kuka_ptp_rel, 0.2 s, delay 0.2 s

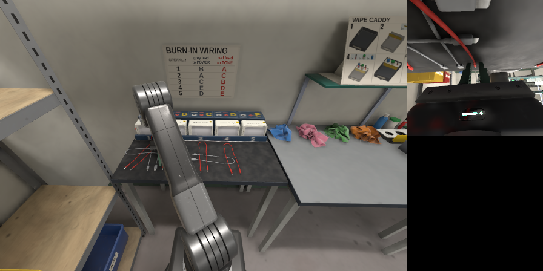R joints -33 58 64 16 101 19, 446 247 16, -71 -13 -69, 19 -98 0, 16. Torso joints 368. Base. Head 3 38. Camera -82 6 623, 79 4 -62, 5 -100 0

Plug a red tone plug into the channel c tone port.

GRIP(0.0)
